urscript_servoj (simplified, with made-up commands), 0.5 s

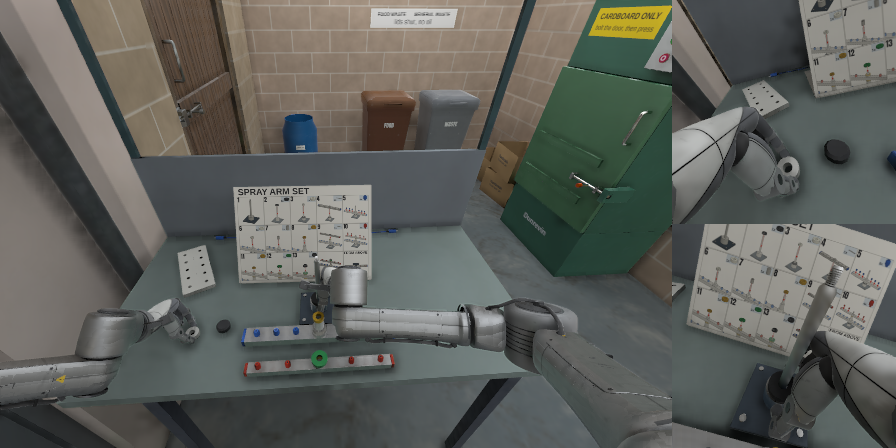R joints 49 31 -74 103 15 -69 103, 635 12 45, 5 33 -94, 99 -14 0, 36, tips 13 15 126, 16 87 127, 7 47 80, -11 43 71. L joints 45 77 -91 110 3 -32 124, 579 351 17, 7 -32 -95, -97 -26 2, 18, tips 14 -21 135, 17 -64 135, 7 -47 76, -11 -44 68. Torso joints 780. Base. Head -4 37. Camera 141 -4 673, 80 -5 -60, -6 -100 0
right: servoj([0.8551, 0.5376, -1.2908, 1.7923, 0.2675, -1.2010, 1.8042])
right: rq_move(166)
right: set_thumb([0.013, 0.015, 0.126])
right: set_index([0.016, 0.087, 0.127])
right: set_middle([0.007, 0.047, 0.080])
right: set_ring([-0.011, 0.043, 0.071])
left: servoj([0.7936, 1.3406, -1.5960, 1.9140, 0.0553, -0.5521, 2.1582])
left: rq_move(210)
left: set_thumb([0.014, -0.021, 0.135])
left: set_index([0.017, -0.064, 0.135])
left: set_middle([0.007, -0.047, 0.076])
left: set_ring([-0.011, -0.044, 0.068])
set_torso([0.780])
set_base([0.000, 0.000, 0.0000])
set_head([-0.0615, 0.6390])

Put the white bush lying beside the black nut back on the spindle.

right: servoj([0.8544, 0.6385, -1.2715, 1.8759, 0.3057, -1.1916, 1.7887])
right: set_index([0.016, 0.087, 0.128])
right: set_middle([0.007, 0.047, 0.079])
left: servoj([0.7809, 1.3349, -1.5874, 1.9052, 0.0366, -0.5533, 2.1671])
left: rq_move(246)
left: set_thumb([0.016, -0.039, 0.131])
left: set_index([0.019, -0.052, 0.131])
left: set_middle([0.007, -0.048, 0.071])
left: set_ring([-0.011, -0.045, 0.062])
set_base([0.000, 0.000, 0.0002])
